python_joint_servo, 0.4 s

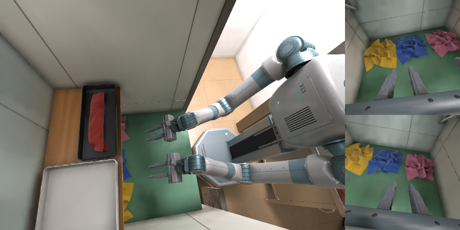R joints 20 -6 -23 101 -15 -78 21, 712 -59 949, 73 0 -68, 0 -100 0, 36. L joints 18 -4 -12 106 -7 -77 8, 712 130 949, 73 -4 -68, -5 -100 0, 36. Torso joints 848. Base. Camera 723 210 1850, -16 -38 -91, -98 14 12
right.servo_j([0.351, -0.102, -0.394, 1.771, -0.268, -1.370, 0.370])
right.gripper.move(0.036)
left.servo_j([0.307, -0.069, -0.206, 1.850, -0.125, -1.347, 0.138])
left.gripper.move(0.036)
torso.move(0.848)
base.move(0.000, 0.000, 0.000)

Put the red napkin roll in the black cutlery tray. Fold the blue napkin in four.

right.servo_j([0.443, -0.097, -0.379, 1.564, -0.179, -1.254, 0.333])
right.gripper.move(0.033)
left.servo_j([0.385, -0.056, -0.193, 1.663, -0.064, -1.253, 0.115])
left.gripper.move(0.033)
